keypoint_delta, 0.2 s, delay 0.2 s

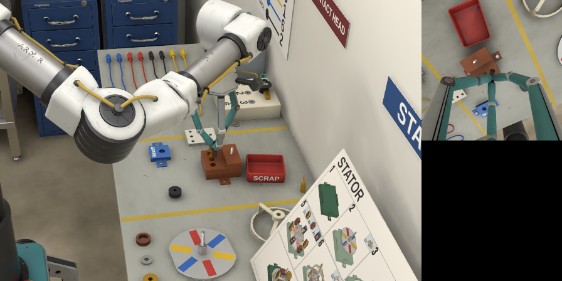R 45 926 1214, 0 100 0, -76 0 -66, 2, tips 0 -6 199, 7 4 199, -8 4 199. Base. Camera 1018, 2 60 80, 100 -4 0

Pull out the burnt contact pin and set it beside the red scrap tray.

R538475452497500498504500504t500503499i494499498m506498498 B500500500
